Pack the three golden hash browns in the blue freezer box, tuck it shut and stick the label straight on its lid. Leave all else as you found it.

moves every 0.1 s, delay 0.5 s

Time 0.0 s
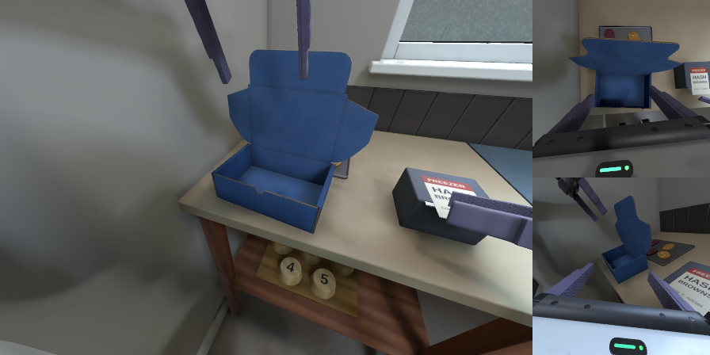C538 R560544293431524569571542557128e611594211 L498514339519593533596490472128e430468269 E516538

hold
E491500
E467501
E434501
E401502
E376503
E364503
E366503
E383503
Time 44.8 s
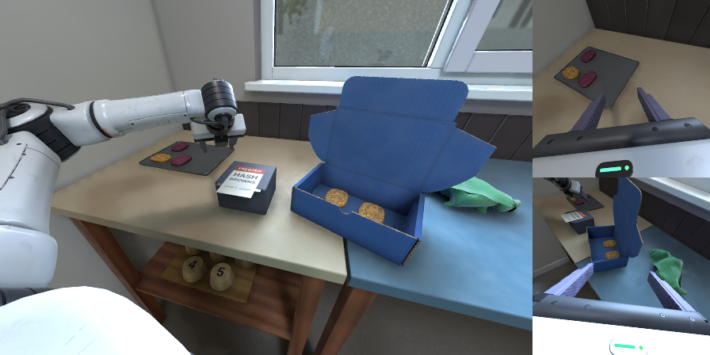C532 R606532295461561569587500549128e623549201 L452563395469566569591501541074e404527320 E534533

L441512522502484500500
L442512522502484500500
L446510521502484501500
L458507517501488501500
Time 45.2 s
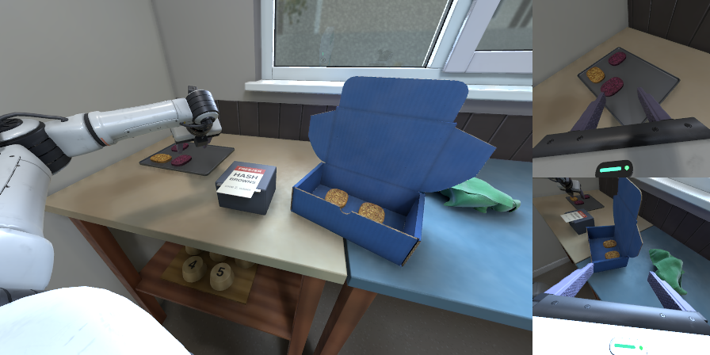C532 R606532295461561569587500549128e623549201 L426568405451564559578501563074e400531318 E534533

L471504512501492501500
L486501506501496501500
hold
L501500501
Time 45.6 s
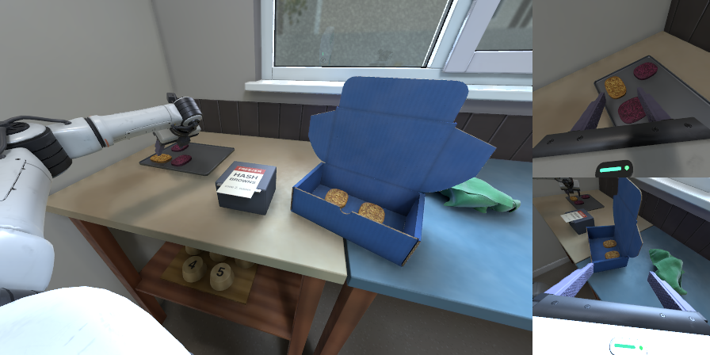C532 R606532295461561569587500549128e623549201 L400573414437563546560500580074e401532319 E534533

hold
hold
L499506501
L497512502
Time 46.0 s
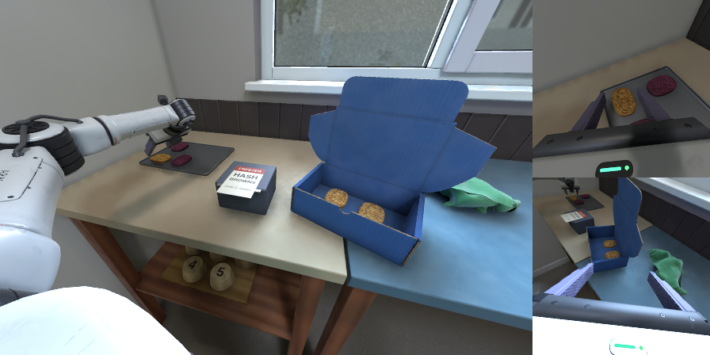C532 R606532295461561569587500549128e623549201 L392574417433561542553500585074e404532321 E534533

L495517503
L494517504
L495515504
L496511503
hold
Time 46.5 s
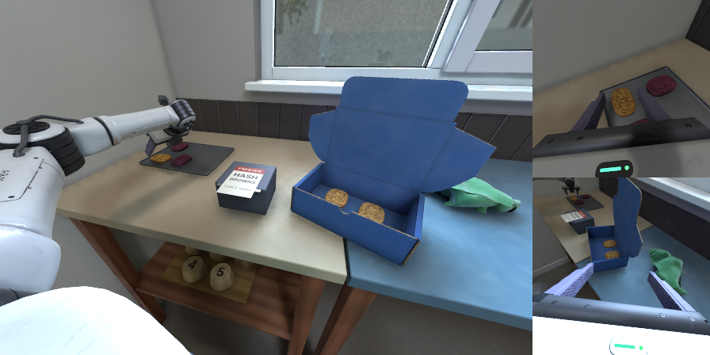C532 R606532295461561569587500549128e623549201 L391576417433561542553500585074e404533321 E534533

hold
L500500500
hold
L500500500500500499482
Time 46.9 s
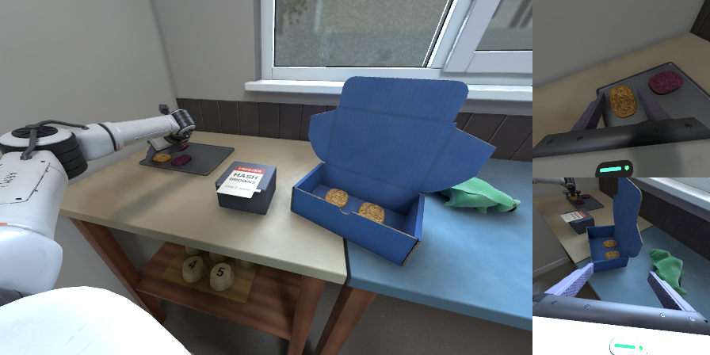C532 R606532295461561569587500549128e623549201 L389583419433561542553500585074e404535322 E534533

hold
L500500500500500500500
L500500500
hold
hold
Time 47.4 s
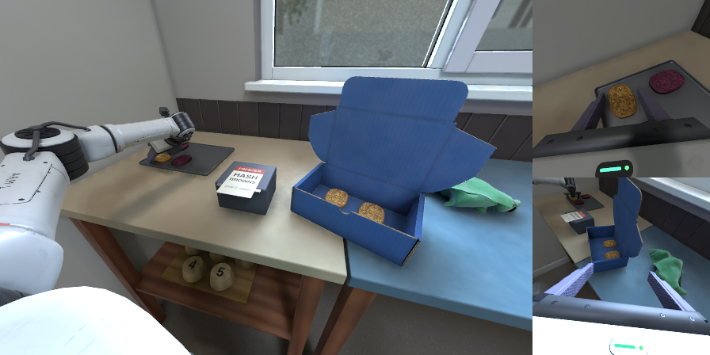C532 R606532295461561569587500549128e623549201 L389584419433561542553500585074e404535322 E534533

hold
L500500500500500500494
hold
hold
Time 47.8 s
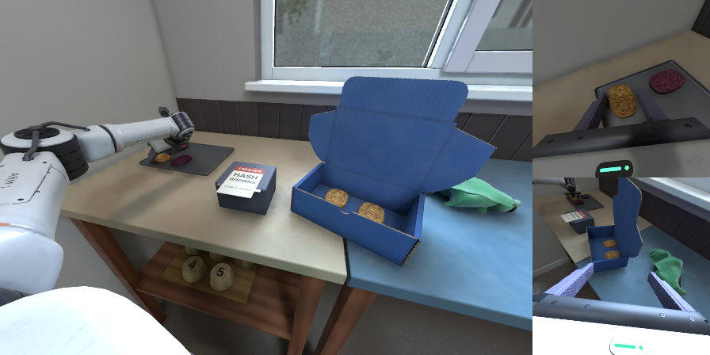C532 R606532295461561569587500549128e623549201 L389583419433562542553500585061e404535322 E534533

L504491499500501500500
L509482497500503500500
L520480492500506500500e492492494
L530483488500508500500
L543486484499512500500
L552489481499514500500
L557488480499515499500
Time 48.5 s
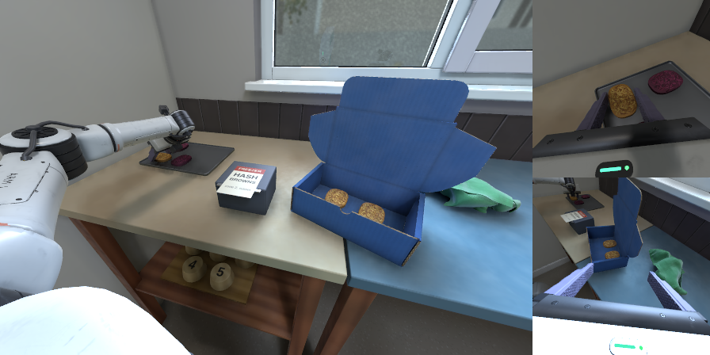C532 R606532295461561569587500549128e623549201 L391580418434562544555500583061e403534321 E534533

L557488479499515499500
L557487479499515499500
L558487480499515499500e507491504
L559486479499514499500e511487506
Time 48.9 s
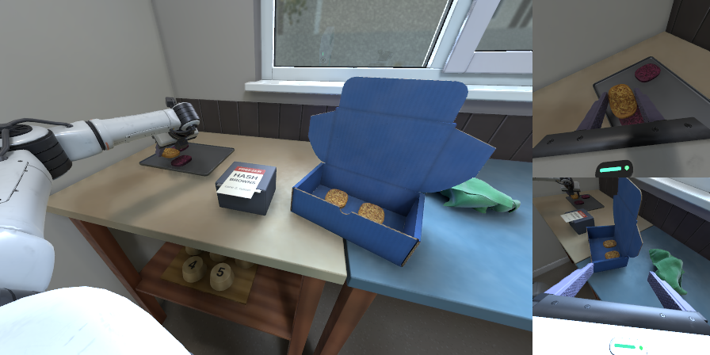C532 R606533295461561569587500549128e623549201 L409573412443562554569500573061e399533318 E534533

L558486478499514500500
L557487478499515500500
L557488477499515499500
L557489476499515499500
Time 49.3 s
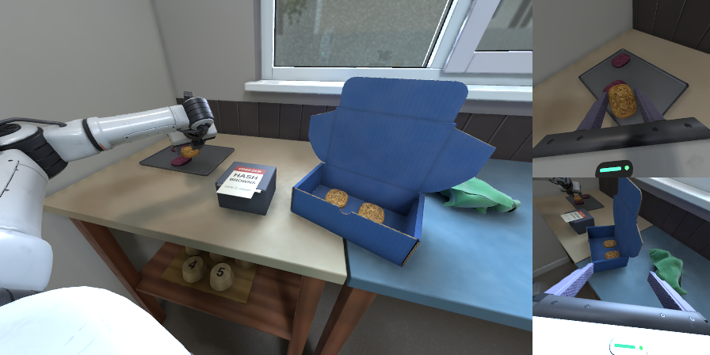C532 R606533295461561569587500549128e623549201 L433568403457563565583500555061e400531318 E534533

L557490476499515500500e522485509
L557492475499515500500e525485509
L557493474499515500500e526485508
L557495473499515500500
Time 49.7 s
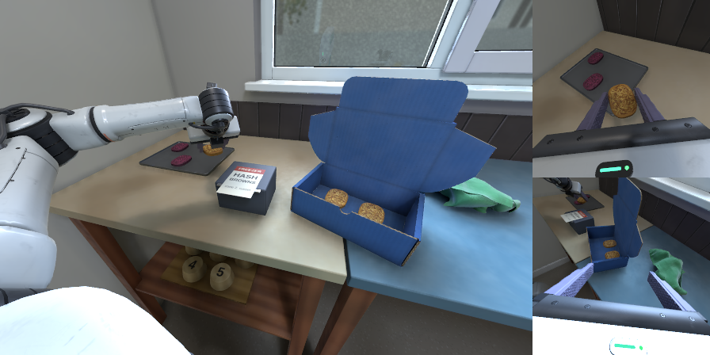C532 R606532295461561569587500549128e623549201 L458562393472563572593500536061e406526321 E534533

L558495473499515500500
L557497473499516500500
L557499472499516500500e531489505
L557502471499515500500e533489504
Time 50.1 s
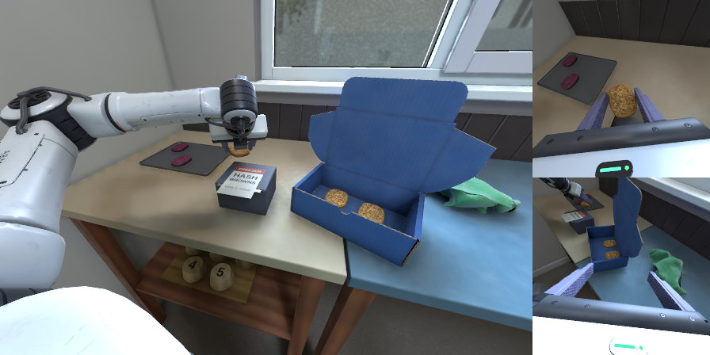C532 R606533295461561569587500549128e623549201 L483558382489564576599501514061e416520325 E534533

L556503471500515500500e535492503
L556506472500515500500e535497503
L556508472499515500500e536497501
L556510472499515500500
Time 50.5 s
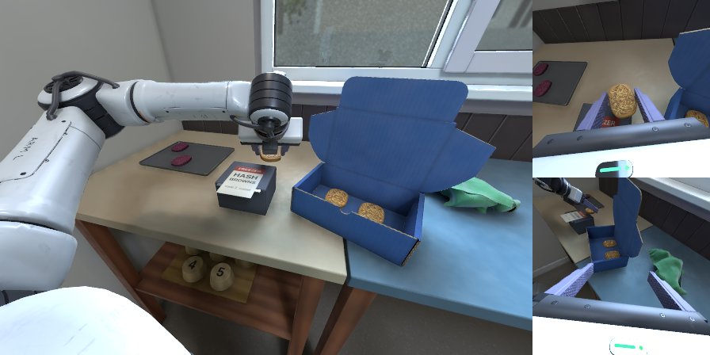C532 R606532295461561569587500549128e623549201 L508557370506565576600501491061e430516328 E534533

L556512471499516500500
L555516472498516500500
L553518475497515500500
L546520479497513499500e527510498
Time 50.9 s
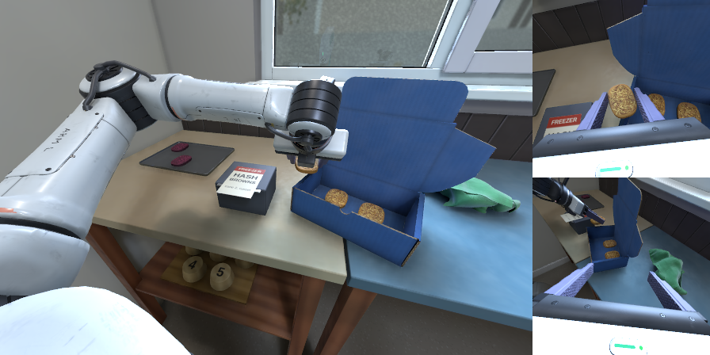C532 R606533295461561569587500549128e623549201 L533559358522566572595502470061e446513329 E534533

L538522484498511499500e522510498
L526523491499508500500
L516523497500505500500
L508520500
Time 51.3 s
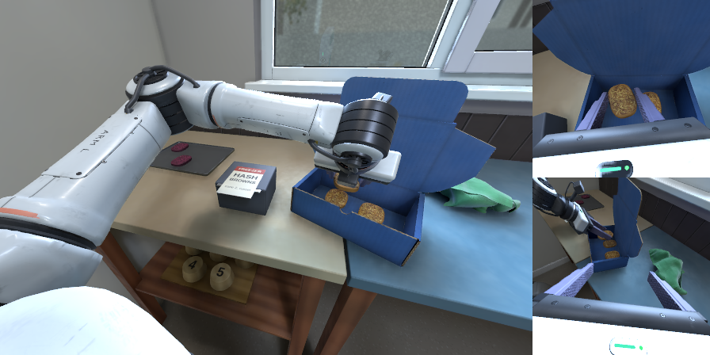C532 R606533295461561569587500549128e623549201 L557566346537568563586501449061e462516329 E534533

L503515501
L501508501
hold
hold
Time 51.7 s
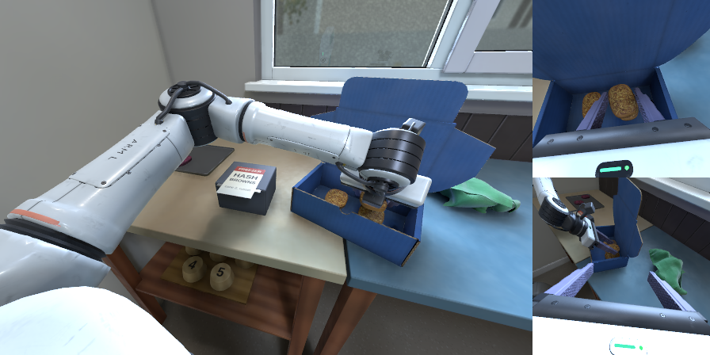C532 R606533295461561569587500549128e623549201 L569576341544569557579500439061e470521329 E534533

R500500500500500500460 L499500500499500500526
R500500500500500500460
R500500500500500500460 L500500500
R500500500500500500460
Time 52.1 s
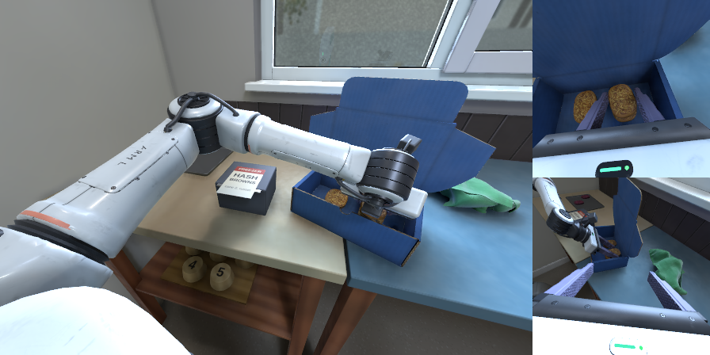C532 R606533295461561569587500549128e623549201 L570580341545569557579500438061e471523329 E534533

R500500500500500500460
R500500500500500500468
hold
hold
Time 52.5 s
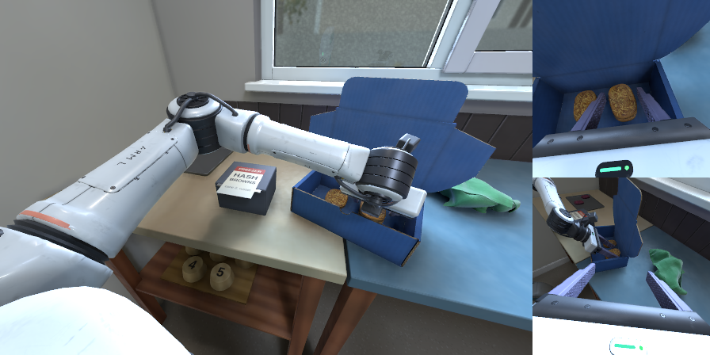C532 R606533295461561569587500549099e623549201 L570580341545570556579499438087e470523329 E534533

R500500501 L499498500
R499501508497500498500 L497488498500501500500
R499503516495499496500 L494478498500502500500
R500506524492498495500 L490474501500505500500
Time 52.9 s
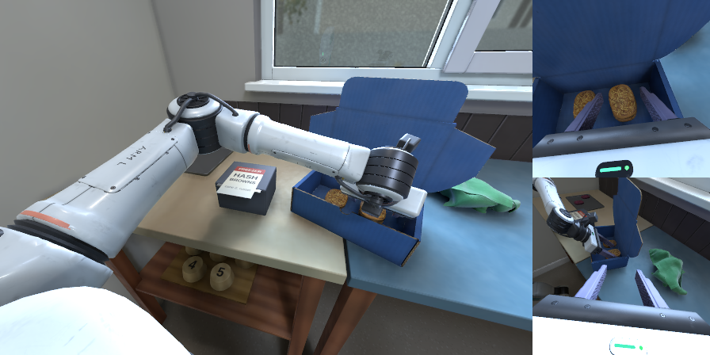C532 R606533295461561569587500549056e623549201 L570580341545570556579499438087e470523329 E534533

R501508530491497494500 L486474506500509501500
R497506531490497493500 L479471514500515501500
R494504528490498493500 L473467521500519501500e442495505
R495503524491498493500 L469462522500520501500
